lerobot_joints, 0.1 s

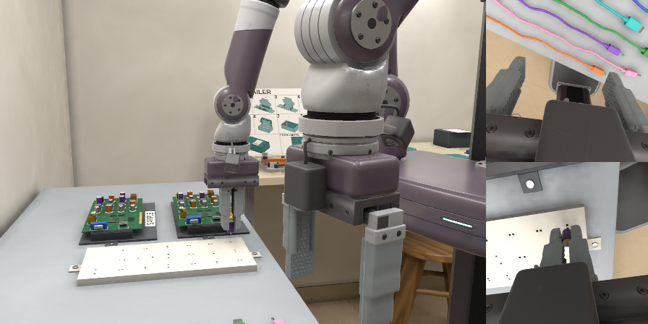R joints 24 6 39 118 0 16 82, 304 -296 41, 1 0 -100, -96 27 -1, 11. L joints -6 14 22 101 0 43 6, 430 149 132, 0 0 -100, 0 -100 0, 94. Torso joints 656. Base. Camera 687 447 319, -47 -86 -19, -88 48 0
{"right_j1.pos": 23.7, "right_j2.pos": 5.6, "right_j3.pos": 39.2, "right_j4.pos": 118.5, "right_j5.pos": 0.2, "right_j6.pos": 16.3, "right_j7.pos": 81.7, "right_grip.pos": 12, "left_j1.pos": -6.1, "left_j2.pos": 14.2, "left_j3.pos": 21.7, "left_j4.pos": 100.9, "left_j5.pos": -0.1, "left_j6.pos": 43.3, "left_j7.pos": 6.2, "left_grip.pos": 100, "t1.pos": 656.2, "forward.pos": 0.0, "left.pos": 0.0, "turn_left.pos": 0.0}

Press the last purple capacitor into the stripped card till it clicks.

{"right_j1.pos": 28.2, "right_j2.pos": 4.1, "right_j3.pos": 36.8, "right_j4.pos": 118.4, "right_j5.pos": 0.5, "right_j6.pos": 20.4, "right_j7.pos": 63.8, "right_grip.pos": 0, "left_j1.pos": -6.1, "left_j2.pos": 14.2, "left_j3.pos": 21.7, "left_j4.pos": 100.8, "left_j5.pos": -0.1, "left_j6.pos": 43.3, "left_j7.pos": 6.2, "left_grip.pos": 100, "t1.pos": 656.1, "forward.pos": 0.1, "left.pos": 0.0, "turn_left.pos": 0.0}
